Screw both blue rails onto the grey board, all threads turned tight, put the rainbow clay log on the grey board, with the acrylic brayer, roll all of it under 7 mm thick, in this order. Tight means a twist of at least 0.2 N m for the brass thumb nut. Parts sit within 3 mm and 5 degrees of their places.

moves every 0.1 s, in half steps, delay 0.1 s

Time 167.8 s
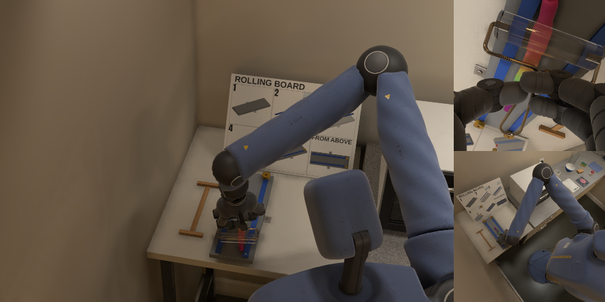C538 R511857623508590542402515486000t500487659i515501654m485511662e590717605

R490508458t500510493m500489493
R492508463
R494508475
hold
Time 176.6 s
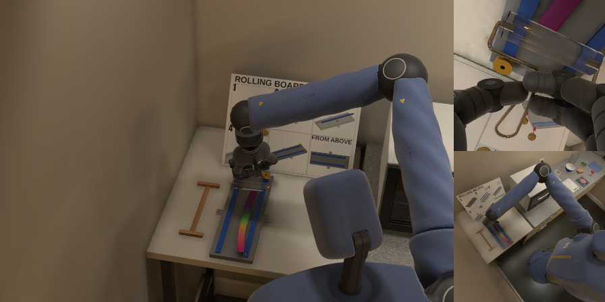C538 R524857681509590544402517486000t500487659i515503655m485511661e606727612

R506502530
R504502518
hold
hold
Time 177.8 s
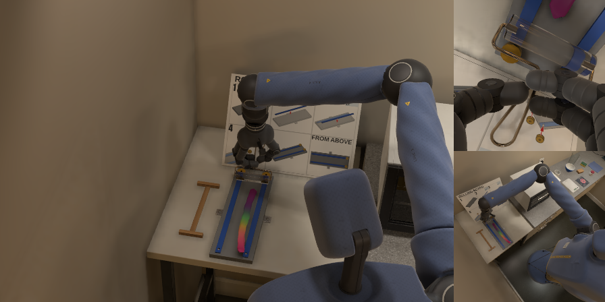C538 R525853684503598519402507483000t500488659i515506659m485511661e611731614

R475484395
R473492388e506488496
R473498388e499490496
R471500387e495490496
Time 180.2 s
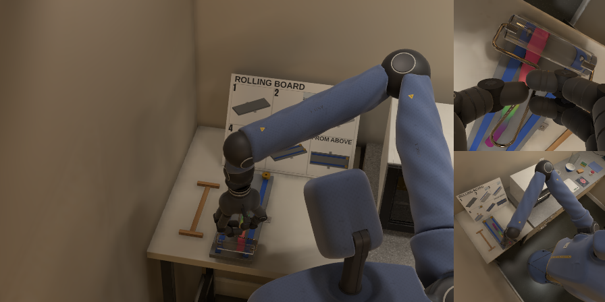C538 R512853612503599517402506483000t500488659i515506659m485511661e607724611

R492514499
R487506500e487508502
R485502499e487502500
R485502499
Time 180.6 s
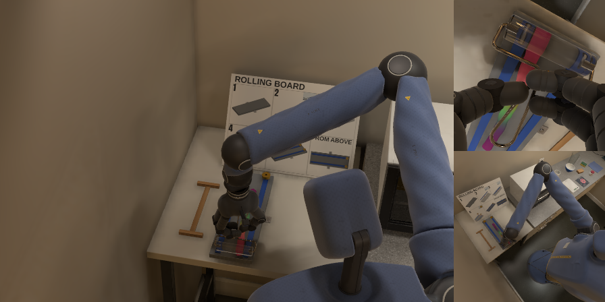C538 R510856613503599517402506483000t500488659i515506659m485511661e604725611

hold
hold
hold
hold
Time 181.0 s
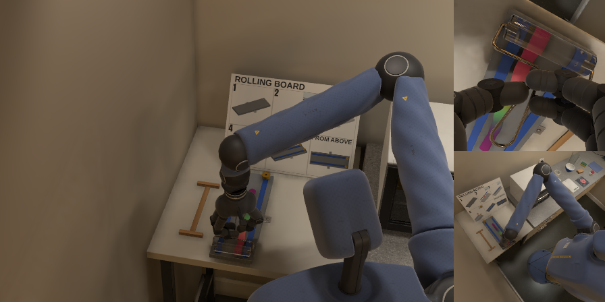C538 R509856613503598517402506483000t500488659i515506659m485511661e603725611

hold
R498500495511500498500
R498504495525500494500e447478483
R496506492535500492500e409446458
R498506493535500492500e398442448
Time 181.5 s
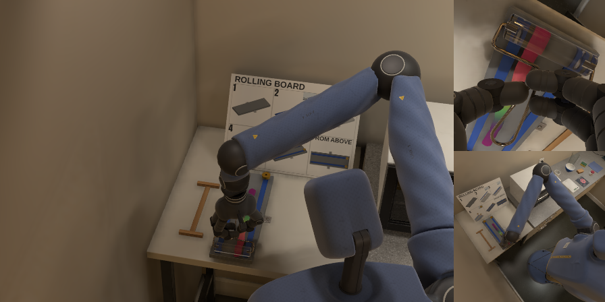C538 R509857613505596528402510484000t500488659i515506657m485511661e593719607

R503506499528500493500
R507508511517500495500
R511508523
R509508527504500499500
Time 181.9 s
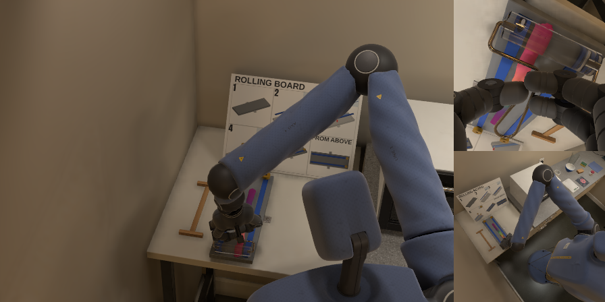C538 R509857614509590542402516486000t500487659i515504654m485510661e585715602

R509506527
R508504524
R506504524
R506504525
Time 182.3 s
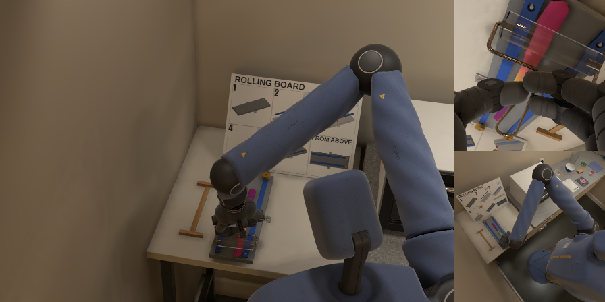C538 R511857620509590543402516486000t500487659i515503654m485510661e588715604

R507504528503500499500e505506504
R507504528
R507504526
R507504528
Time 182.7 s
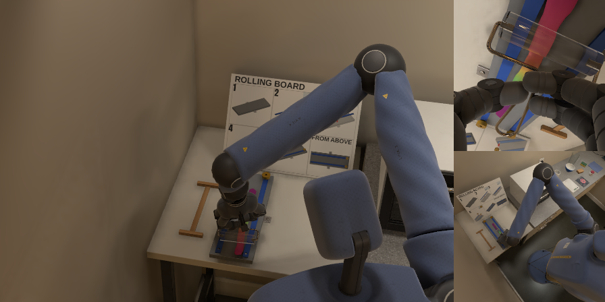C538 R512857625509590543402516486000t500487659i515503654m485511661e590716604

R508504531
R507504534
R508504537
R507504539
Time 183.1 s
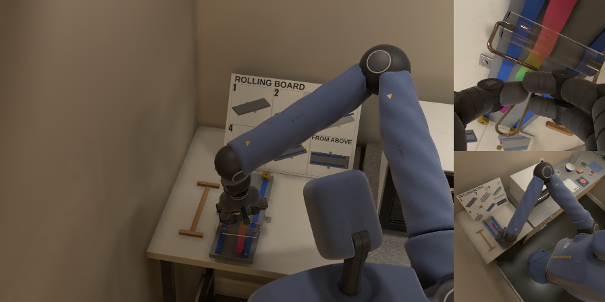C538 R514857633509590543402516486000t500487659i515503654m485510661e594717606

R508504537500500500500e522524516
R510504538e524524517
R510504538e522520515
R507504539e513516511
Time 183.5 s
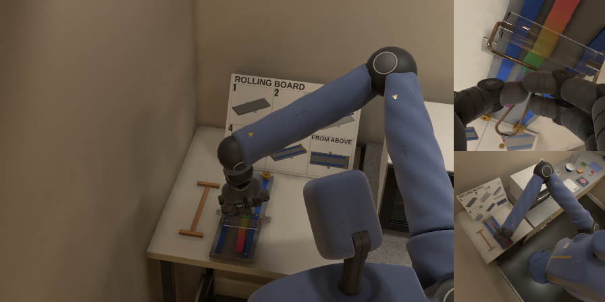C538 R516857641509591542402516486000t500487660i515503654m485510661e599720608

R507504539e512514509
R509504539500500500500e514514509
R508502541
R509502544498498499500
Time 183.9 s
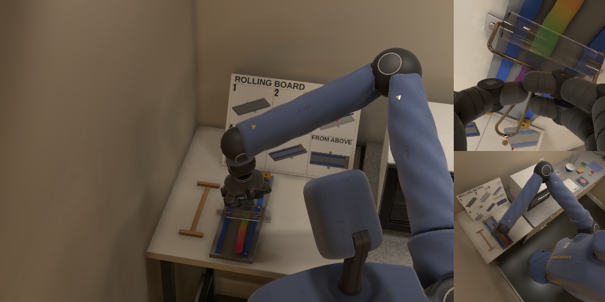C538 R518857650509591541402516486000t500487660i515503654m485510661e602722610

R509502546498498499500
R509500546497500501500
R509494546492500504500
R510488548488500504500e525514507
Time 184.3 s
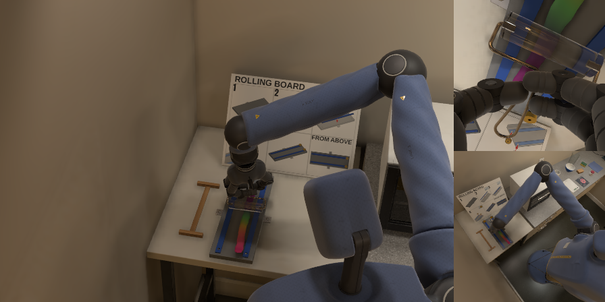C538 R519857658508592538402515485000t500487659i515503655m485510661e605724611

R510480548482500504500e525512507
R509476546476500506500e523514508
R508474541478500507500
R507478532481500506500
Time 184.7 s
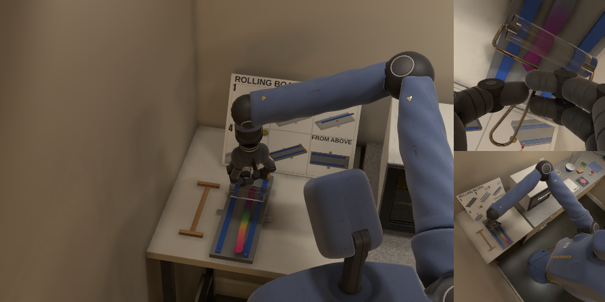C538 R522854669505597524402509484000t500488659i515506659m485511661e611726612

R502484518t500503498i500500501m500495498
hold
hold
R499496497500500500500
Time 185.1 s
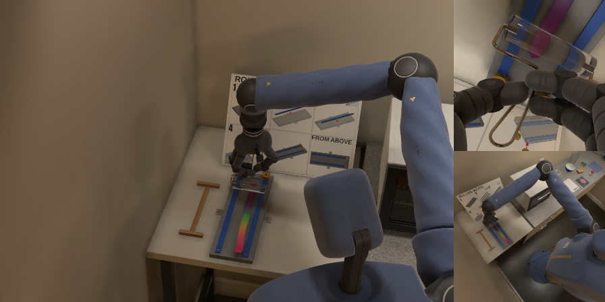C538 R522852673503598517402506483000t500488659i515505659m485510661e612727613

hold
hold
R493498474
R486498444
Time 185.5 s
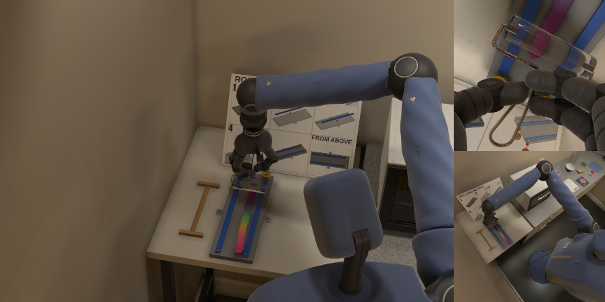C538 R523851673503599517402506483000t500488659i515505659m485510661e612727613

R479496411
R476496396e494488493
R475498387e490486492
R474498386e488488493
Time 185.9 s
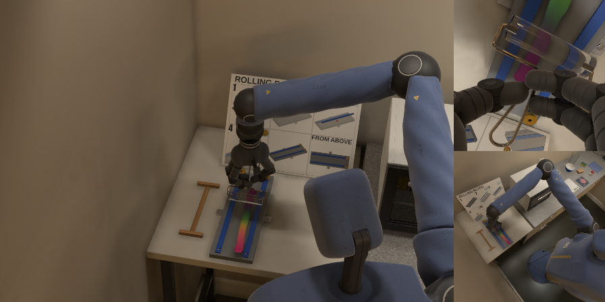C538 R519851654503598518402506483000t500488659i515505659m485510661e612723611

R474498384
R475498387
R475498387e472496496
R474498390e468492495
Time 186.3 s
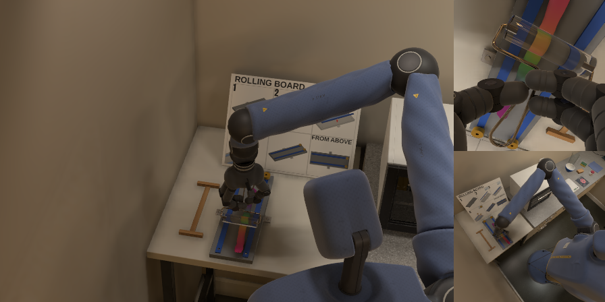C538 R514851633503598518402506483000t500488659i515505659m485510661e611722610

R477504404e469498497
R483510425499500497500
R490520458503500497500
R495526483511500498500
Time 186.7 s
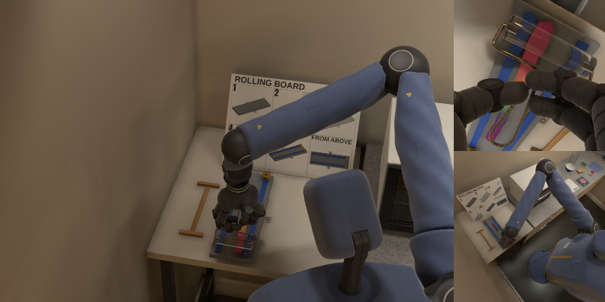C538 R510853614503598518402507483000t500488659i515505659m485510661e604720609

R498524493524498494500
R496516492535498492500e412480474
R495508492535500492500e403460458
R496508494527500495500e413456453
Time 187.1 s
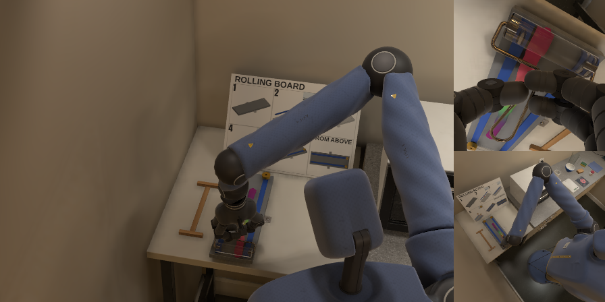C538 R510857612507593536402514484000t500487660i515503656m485510662e587716604

R501506498516500497500t500504497i500505505e446472467
hold
hold
Rt500505496i500506507m500495496
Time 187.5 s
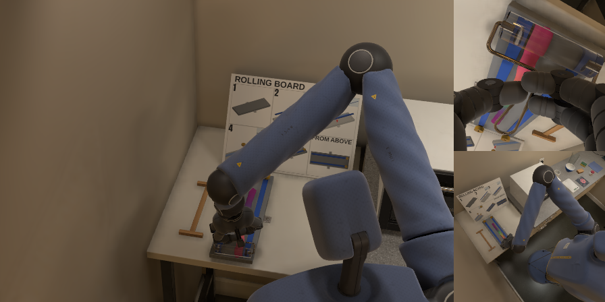C538 R509858612509589544402516486000t500487660i515502654m485510662e581712600

hold
hold
hold
hold
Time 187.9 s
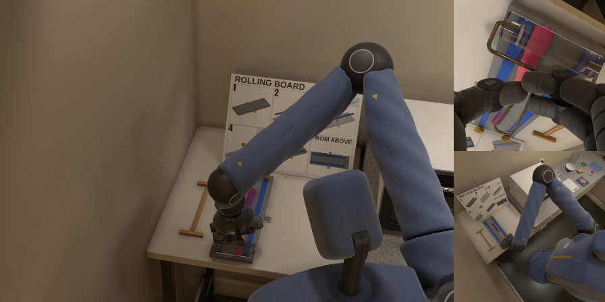C538 R510858612509590544402516486000t500487660i515502654m485510662e581712600

hold
R503504499503500497500t500506496m500494495
hold
R502506501505498498500
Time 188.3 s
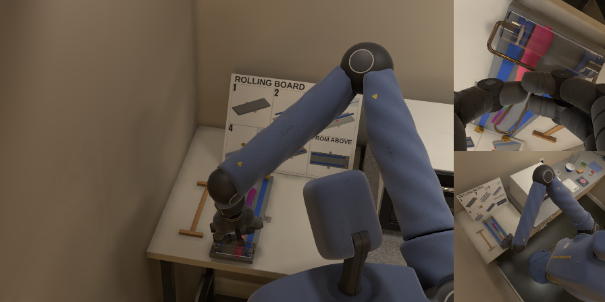C538 R510858612510589544402517487000t500487660i515502654m485510662e580712599

hold
R504506501504500499500
R503506503504500499500
R503506503
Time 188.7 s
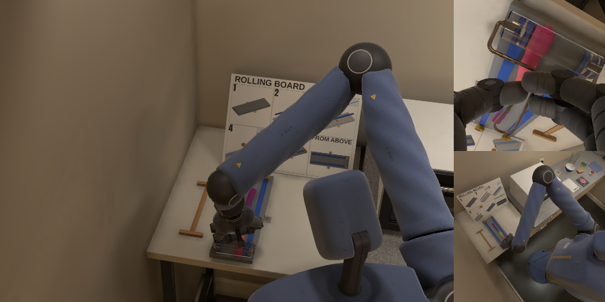C538 R510858612510589545402517486000t500487660i515502653m485510662e580712599

R503506503
R503506503
R502506505
R504506506
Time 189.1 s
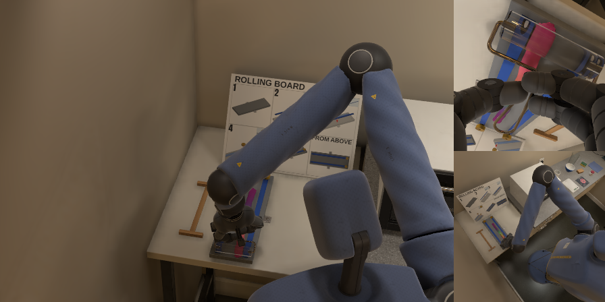C538 R510858613509589545402517487000t500487660i515502653m485510662e580712599

R502506505
R502506505
R502506505
R502506505
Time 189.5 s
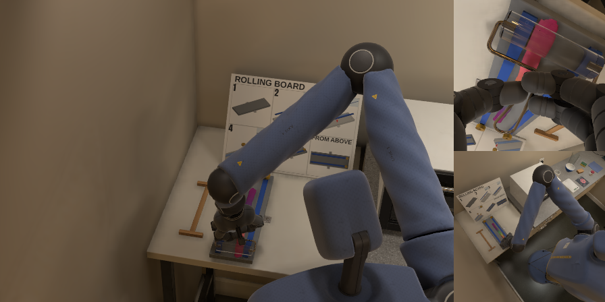C538 R510858614509589545402517487000t500487660i515502653m485510662e581712600

R502506505
R502506505
R503506503
R503506503
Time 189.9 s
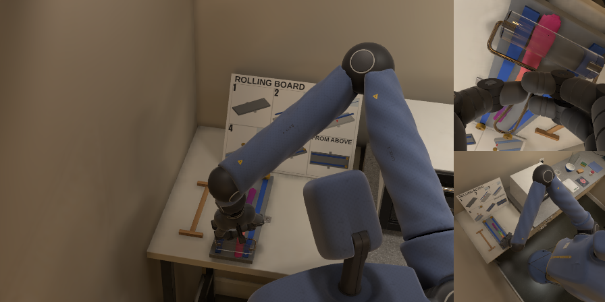C538 R511858615510589545402517486000t500487660i515502653m485510662e582712600

R502506505
R502506505
R502506505
R502506505
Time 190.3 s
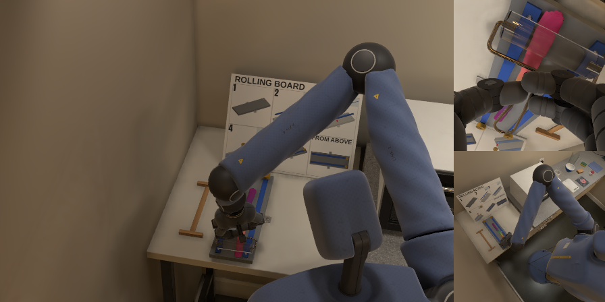C538 R511858616510589545402517486000t500487660i515502653m485510662e582712600

R502506505
hold
R501506503
R502504505
